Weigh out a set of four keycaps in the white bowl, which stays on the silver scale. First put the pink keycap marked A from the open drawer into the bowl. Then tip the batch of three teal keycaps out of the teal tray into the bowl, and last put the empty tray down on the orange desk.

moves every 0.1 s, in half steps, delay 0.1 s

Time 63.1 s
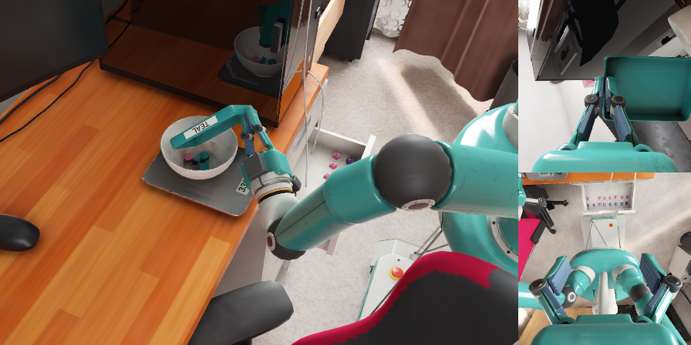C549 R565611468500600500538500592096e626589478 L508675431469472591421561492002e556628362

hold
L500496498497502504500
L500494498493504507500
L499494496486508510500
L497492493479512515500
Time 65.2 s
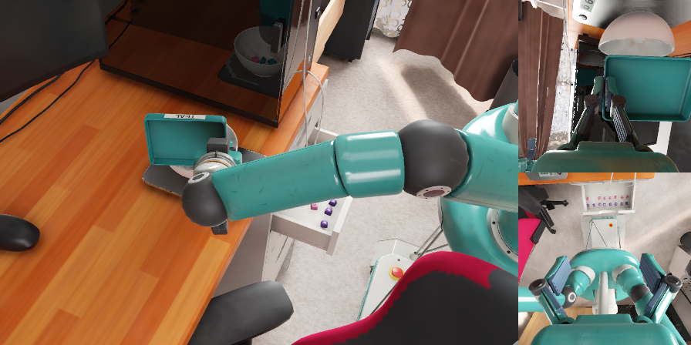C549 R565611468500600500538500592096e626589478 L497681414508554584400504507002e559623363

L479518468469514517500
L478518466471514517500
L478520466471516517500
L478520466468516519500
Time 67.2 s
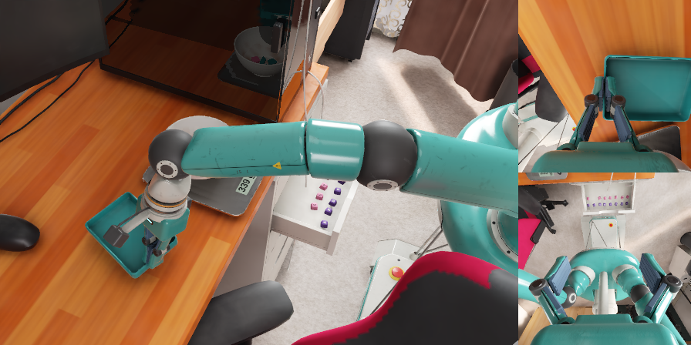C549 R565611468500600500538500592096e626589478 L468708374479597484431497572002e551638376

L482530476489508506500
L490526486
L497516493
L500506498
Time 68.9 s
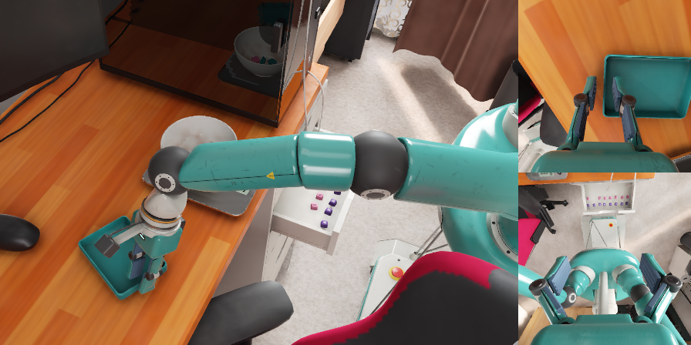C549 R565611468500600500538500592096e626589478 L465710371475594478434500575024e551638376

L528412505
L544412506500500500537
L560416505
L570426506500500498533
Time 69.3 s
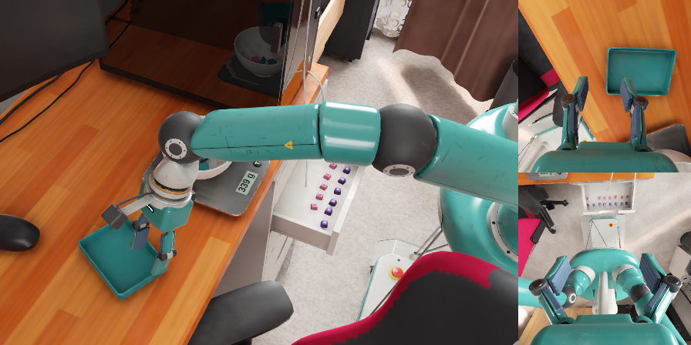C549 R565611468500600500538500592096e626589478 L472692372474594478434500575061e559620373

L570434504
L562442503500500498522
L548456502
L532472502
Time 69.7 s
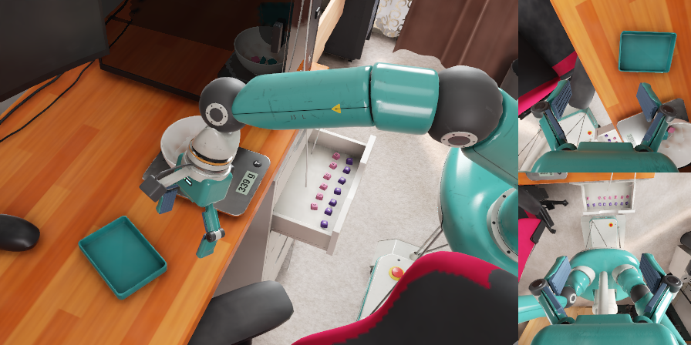C549 R565611468500600500538500592096e626589478 L487678373475594478434500576096e570605370

L516486501
hold
hold
hold
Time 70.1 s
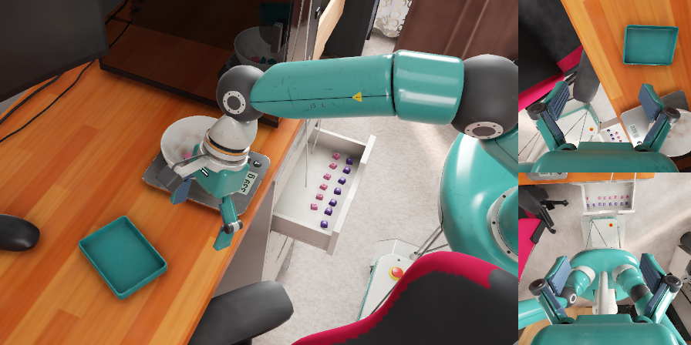C549 R565611468500600500538500592096e626589478 L489676373475594478434500575096e572603369

hold
hold
hold
hold
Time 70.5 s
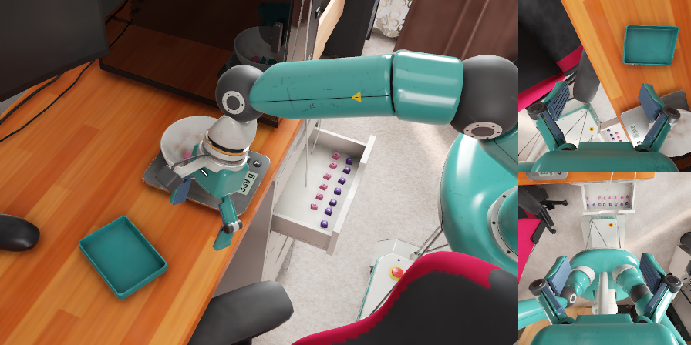C549 R565611468500600500538500592096e626589478 L489676373475594478434500575096e571603369

hold
hold
hold
hold
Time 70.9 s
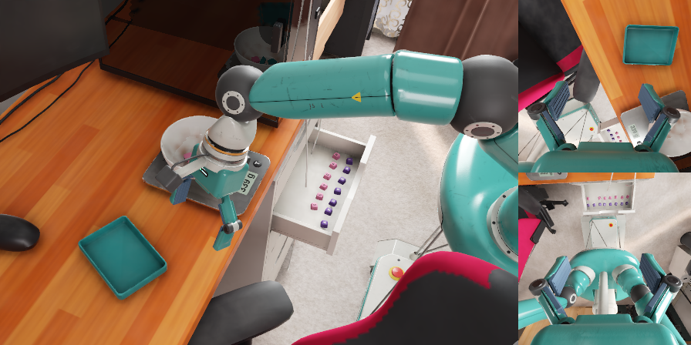C549 R565611468500600500538500592096e626589478 L489676373475594478434500575096e571603369

done
